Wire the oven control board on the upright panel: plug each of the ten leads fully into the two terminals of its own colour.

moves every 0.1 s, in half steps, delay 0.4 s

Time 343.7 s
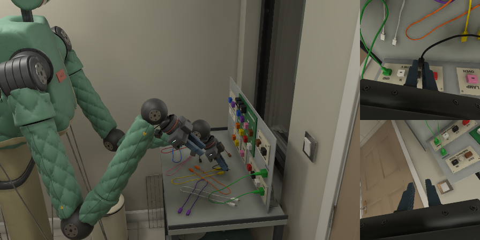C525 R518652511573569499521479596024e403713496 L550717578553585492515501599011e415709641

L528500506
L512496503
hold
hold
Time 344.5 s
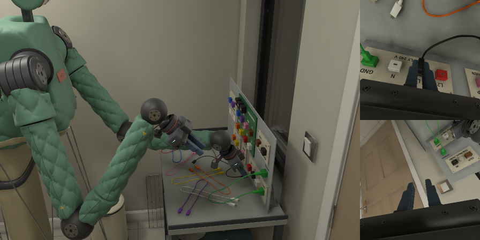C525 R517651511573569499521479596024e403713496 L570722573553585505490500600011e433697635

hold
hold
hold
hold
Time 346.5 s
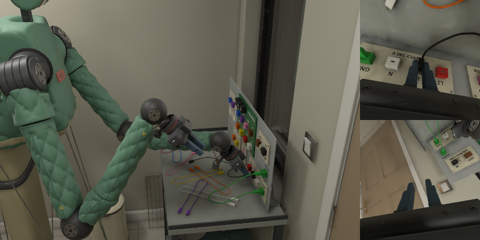C525 R517651511573569499521479596024e403713496 L573722575558581506490500600011e434697637

L526498506
L518498506
L510498505499500492500
L504498504501500494500
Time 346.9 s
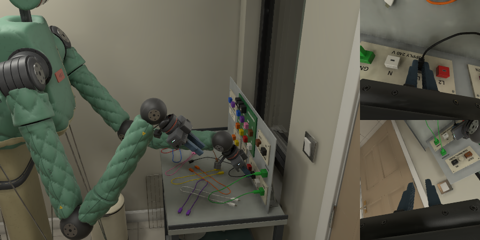C525 R517651511573569499521479596024e403713496 L574722575557582506491499600011e436695636

L502496504500500496500
L502496504
hold
hold
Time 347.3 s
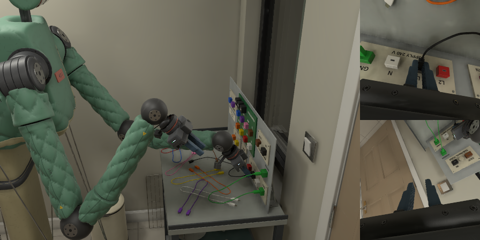C525 R518652511573569499521479596024e403713496 L574722575557582506491500600011e435696636

hold
L498496502500500500500
hold
hold
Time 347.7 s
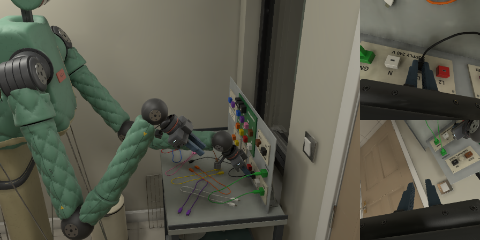C525 R518652511573569499521479596024e403713496 L574722575557582506491500600011e435696636

hold
L496496502500500500513
hold
hold
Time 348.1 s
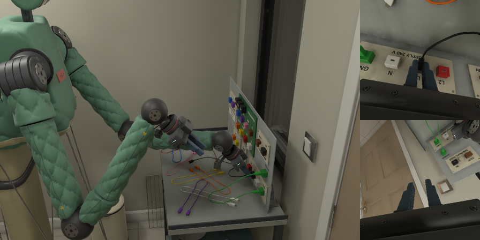C525 R518652511573569499521479596024e403713496 L574722575557582506491500600011e435696636

L498496502
hold
hold
hold
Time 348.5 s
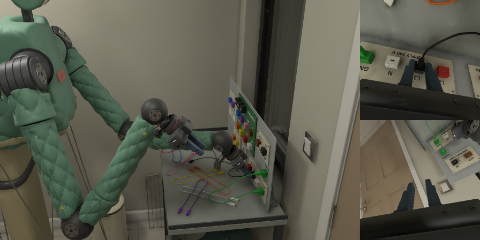C525 R518652511573569499521479596024e403713496 L574722575557582505491500600023e435697636

L490492503500500498500
L480486502
L456478502500502498500
L431470504500508498500
L418468519500528500500
L417472535500552502500
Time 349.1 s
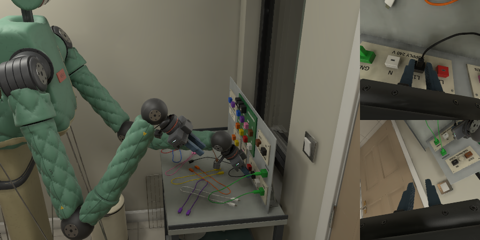C525 R518652511573569499521479596024e403713496 L573721575558581506491500600024e434697636

L432484548500566502500e476524618
L447494554500574502500
L459498555500576502500
L459500557500576502500
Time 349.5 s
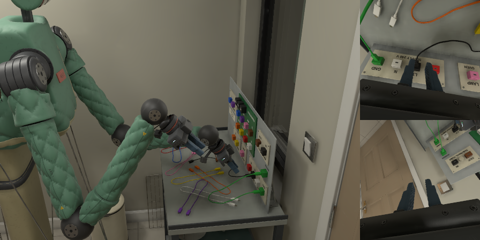C525 R517652511573569499521479596024e403713496 L558716577558581497505499600024e425704643

L457498555500574502500
L453498558500576502500
L449496560500576502500
L445496561500576500500
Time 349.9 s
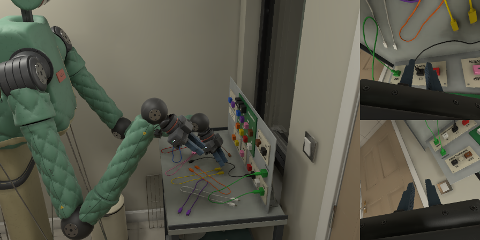C525 R518651511573569499521479596024e403713496 L547715588548582468556499583024e421708670

L443498561500576500500
L440498565500576502500e517462564
L440498563502576502500e520464552
L442498567502576500500e524462548
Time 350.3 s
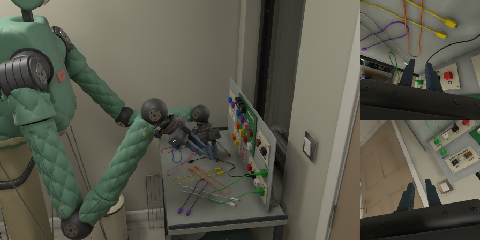C525 R518652511573569499521479596024e403713496 L537715600524583449591499541024e422702693

L448498568500574500500e527460540
L450498572500578500500e529456537
L456504570502576500500e534456529
L464516571502572500500e543440540
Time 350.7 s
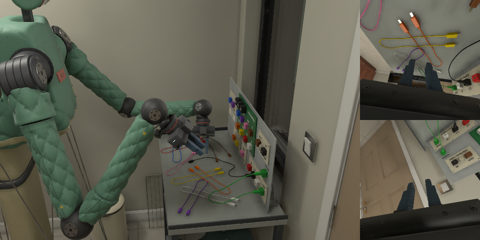C525 R518652511573569499521479596024e403713496 L526716611496583445600499493024e423695709

L483536559500558500500e544446528
L506556543500538500500
L512556523502520500500
L507538509502506500500
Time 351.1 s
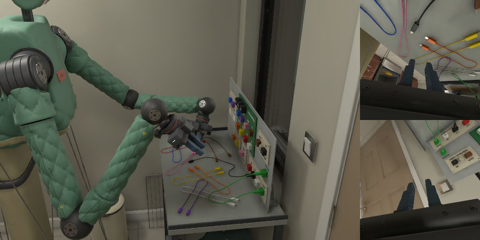C525 R518652511573569499521479596024e403713496 L514717627465584458577499436024e427687719

L502518502
hold
hold
hold
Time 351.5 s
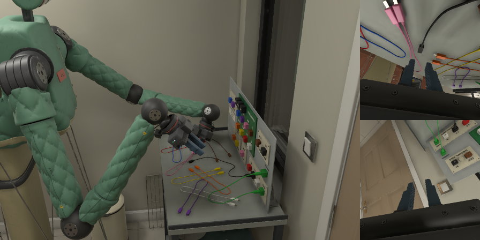C525 R518652511573569499521479596024e403713496 L515728635456584468559500419024e433680722

hold
hold
hold
L500498498
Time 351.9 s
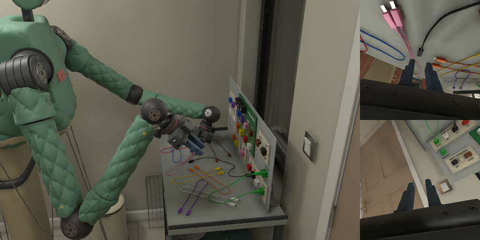C525 R517651511573569499521479596024e402713496 L515729635456584468559500419024e433680721

hold
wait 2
L494502499
L490508499500502500500
L486518497500504500500
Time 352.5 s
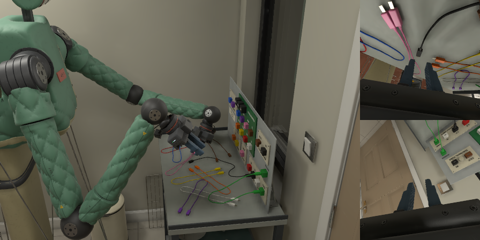C525 R518652511573569499521479596024e403713496 L516730634456584468559500419024e433680721

L482524494498504500500
L480532494498504500500
L484532497500504500500
L490524499
L496512500
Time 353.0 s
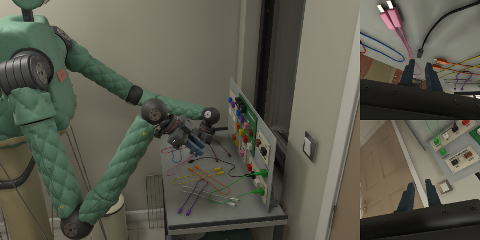C525 R518651511573569499521479596024e402713496 L514732634456584469558500418024e432681721

L500504500
hold
hold
hold
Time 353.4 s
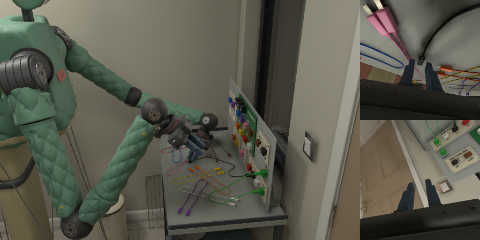C525 R518652511573569499521479596024e403713496 L511739633455584469556500417024e431683719

hold
L498496502500500500477
hold
hold
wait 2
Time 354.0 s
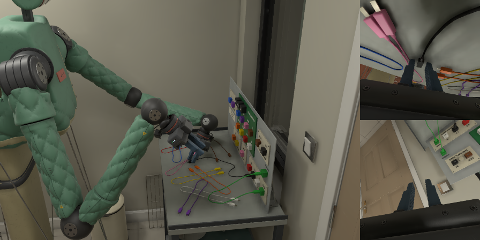C525 R518652511573569499521479596024e403713496 L512740633455584469556500417024e431684719

hold
L494488501
L488476501
L470462499
L450450496
L434432494
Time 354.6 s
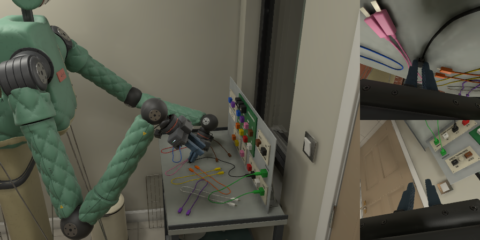C525 R518652511573569499521479596024e403713496 L512739633455584470556500417011e431683719

L428418492500498500500e488476545
L440406479500486502500e500464546
L457402460498472502500e502478526
L487420437498454502500
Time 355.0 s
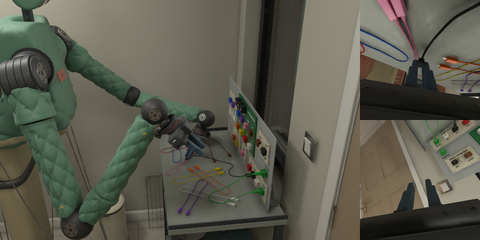C525 R518652511573569499521479596024e402713496 L506732633455584470556500417011e428683723

L519438419498438502500
L548450412500430502500
L566456413500430500500
L577458416500430500500
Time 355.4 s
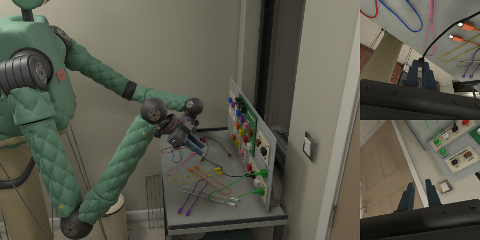C525 R517651511573569499521479596024e402713496 L494716629458584467562500421011e425678733

L581460421500430498500
L573460422500428498500
L563456421498428498500
L549456420500428498500e526524414
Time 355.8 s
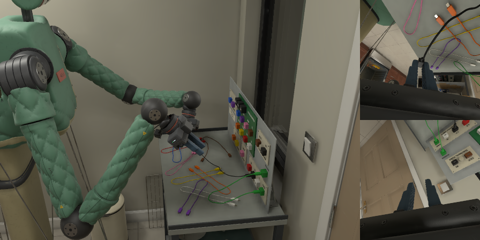C525 R518652511573569499521479596024e403713496 L503702610479584450593501462011e427683725

L539458419500428498500e524526404
L535460423500430498500
L539460425500428500500
L547458426500426500500
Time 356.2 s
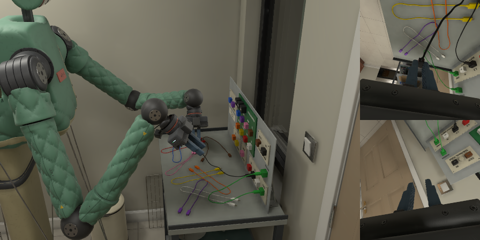C525 R518652511573569499521479596024e403713496 L519694593507584446599501514011e433686711

L555458426502428498500
L562456429502428498500
L566456431500428500500
L564460433500430500500
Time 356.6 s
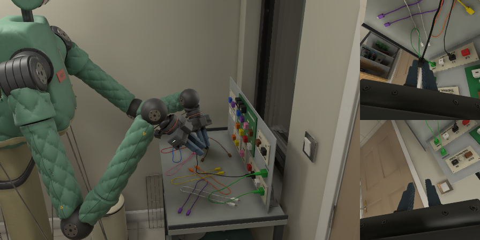C525 R518652511573569499521479596024e403713496 L528686575533584457578501562011e439691690

L566462437502432498500
L576482452502444498500
L587500469502460498500
L587514490500478500500
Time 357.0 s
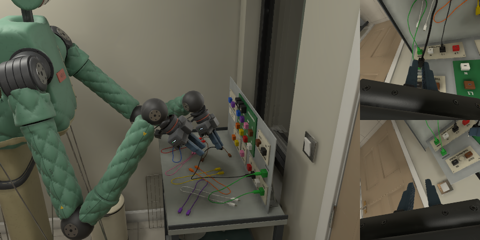C525 R518652511573569499521479596024e403713496 L541677559550584480535501594011e447688661

L572516504
L549510510500500498500e523466488
L529502509e521472494
L512498505e513482491
